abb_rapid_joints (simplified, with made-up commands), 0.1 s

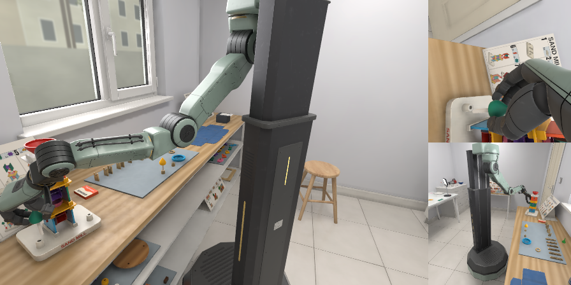R joints -98 44 51 -40 -75 25, 114 725 146, 42 -18 -89, 38 92 -1, 29, tips 20 32 149, 31 80 150, 8 80 150, -13 50 72. Torso joints 636. Base. Camera -619 632 595, 76 -55 -35, -57 -82 4
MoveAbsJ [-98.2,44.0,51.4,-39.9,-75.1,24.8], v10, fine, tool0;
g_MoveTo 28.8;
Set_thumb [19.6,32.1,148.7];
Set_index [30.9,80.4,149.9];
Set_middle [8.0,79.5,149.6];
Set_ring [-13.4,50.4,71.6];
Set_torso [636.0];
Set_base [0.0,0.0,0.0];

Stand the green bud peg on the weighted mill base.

MoveAbsJ [-96.4,46.2,45.6,-39.8,-70.9,27.4], v300, fine, tool0;
g_MoveTo 13.9;
Set_thumb [20.2,37.8,147.7];
Set_index [30.8,78.4,149.1];
Set_middle [8.0,76.8,148.8];
Set_ring [-13.4,50.5,71.5];
Set_base [0.3,-0.1,0.0];
